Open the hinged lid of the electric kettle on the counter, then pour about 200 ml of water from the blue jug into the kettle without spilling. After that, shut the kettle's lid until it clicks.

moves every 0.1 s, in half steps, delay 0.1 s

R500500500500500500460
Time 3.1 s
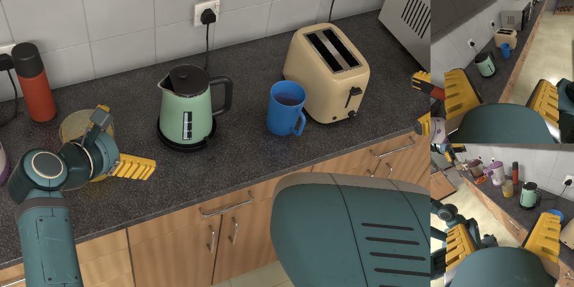C553 R607681416409539516519504598087e628661327 L474678385556541572568527432087e477672272

R493504506500502498460 L499504506500498500500
R482510512500502498460 L498512517500496498500
R461520527497504495500 L494522538501494496500
R438530542496508491460 L493534559501490496500
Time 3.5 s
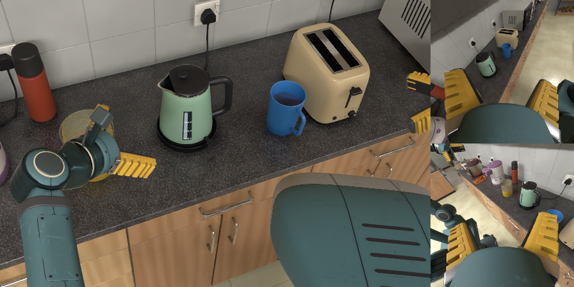C553 R604683418410540517521504598076e628661327 L473680388555540573570526434087e476671273

R425538551495512489468 L490544574501486494500
R420542555495514489500 L489548578501484494500
R420540555495512489500 L489546578503484493500
R418540555495512489500 L491546578503484493500
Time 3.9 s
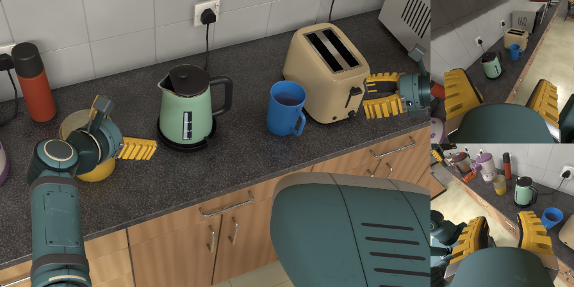C553 R588691429415548523529506596046e626661333 L471689403549537579577523441087e473667283

R418542557494514489500 L489548578501482494500
R418542557493514487500 L489546578501482494500
R418540555495512487500 L489546580503484493500
R418542555495512489500 L489548580503484493500
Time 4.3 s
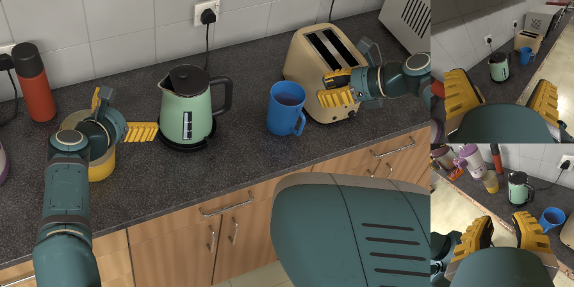C553 R570700441422557528538507592034e622661343 L469699420541535584585519451087e469664297

R416544557495514489500 L489548580503484493500
R416542557495514487500 L489546580502482491500
R418540557495512487500 L489546580502482491500
R418540557495512489500 L489546580503484493500
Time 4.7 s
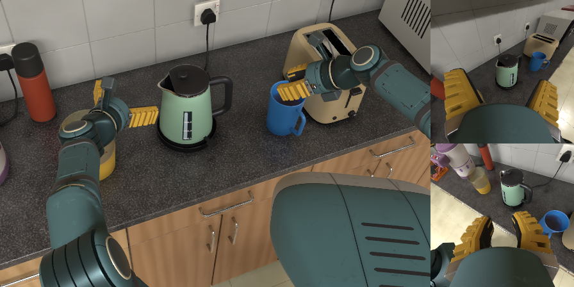C553 R554708451429563531546507589034e615662357 L467709436534532589590515460087e468662316

R416542557495514489500 L487548581501484494500
R418542557495514489500 L487546579501484494500
R416542555495512489500 L489546578503484493500
R416542557495512487500 L489546580503482493500
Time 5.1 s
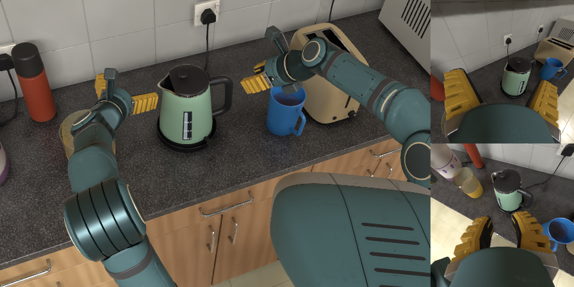C553 R534718465439571535555506583034e602665372 L464720455523530593596510473087e471662337

R418542557495512487500 L489546580503482493500
R418542555495514489500 L489546580503484493500e527532594
R418542557495514489500 L487546581503484493500
R416542557495512489500 L489546582503484493500
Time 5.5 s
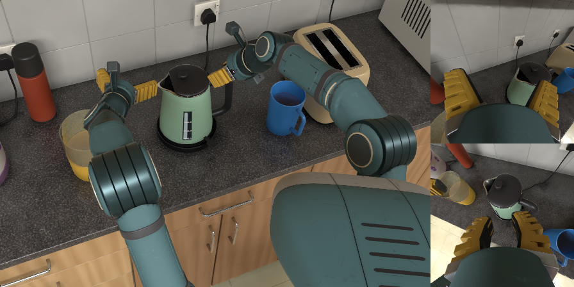C553 R516727477450578537563504578034e582673384 L461731472514528595599506484087e476668357

R424540554495512489500 L490544574503484493500
R433534548498510490500 L490538566503486493500
R448524534498508492500 L493526551501488496500
R466516522499506494500 L495516534502492498500
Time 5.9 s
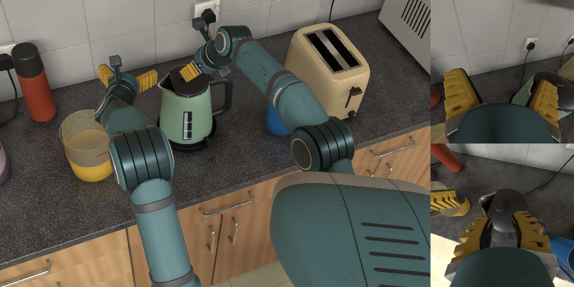C553 R500735488459583538569501573034e562690394 L459740488505527596600501495087e480677374

R484508512 L500506516
R495502503
L500500500
hold
hold
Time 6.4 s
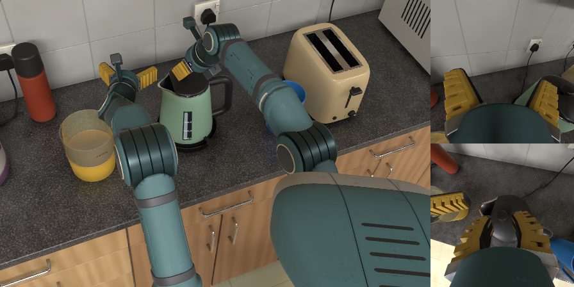C553 R497737490461584538570500571034e556697397 L459741491503526597600500497087e481681379

R498504500 L502502500
R497510503 L504504499
R493522506 L509510502500498500500
R488532511500498500500 L511518504
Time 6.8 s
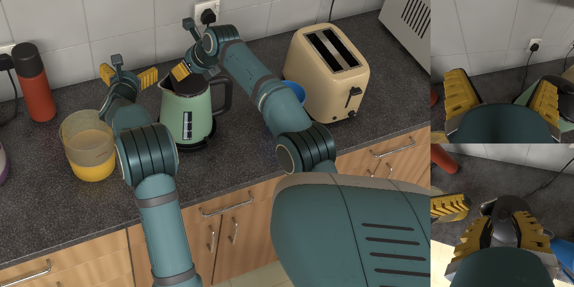C553 R496738490461584538570500571034e556698397 L459742491502526597600500497087e482681379

R487534513 L513522503
R488530513 L511520502
R490520508 L510514500
R493514506 L508510500
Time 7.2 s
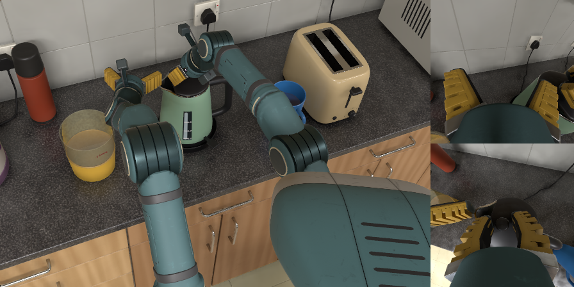C553 R494745493461584538569500572034e554704400 L461746491502526597600500498087e484682381

R495508505
R497508503
R495508503
hold
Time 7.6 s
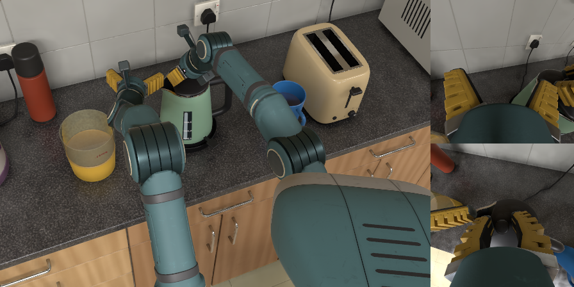C553 R493746494461584538570500572034e553706401 L463747491502526597600501498087e484683382

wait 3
L498502502
hold
hold
R496508501498498500466 L498502502
